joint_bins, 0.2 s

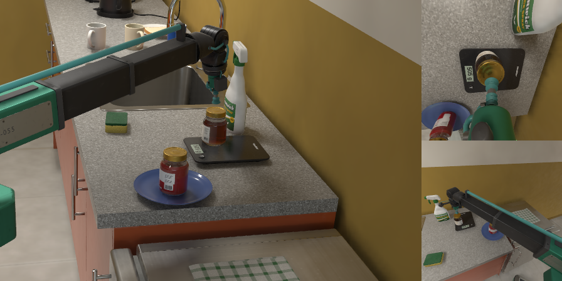R joints -80 95 199 213 0 -85 110, 213 908 142, 3 18 -98, 50 85 17, 0. Torso joints 658. Camera 1084 -751 831, -43 81 -40, 87 49 7

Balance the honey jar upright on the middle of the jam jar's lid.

128 125 138 138 128 106 126 0 128
